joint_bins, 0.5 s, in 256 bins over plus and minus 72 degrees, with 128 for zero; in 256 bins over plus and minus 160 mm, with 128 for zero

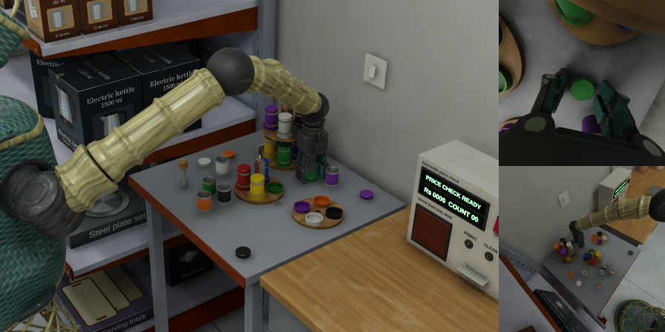R joints 123 17 16 73 -28 -55 -59, 912 -299 21, 0 -1 -100, 95 -33 0, 55. Torso joints 564. Base. Camera -626 -1546 1223, 61 60 -51, 70 -71 1

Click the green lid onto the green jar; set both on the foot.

128 128 128 128 128 128 128 35 128 128 128 128
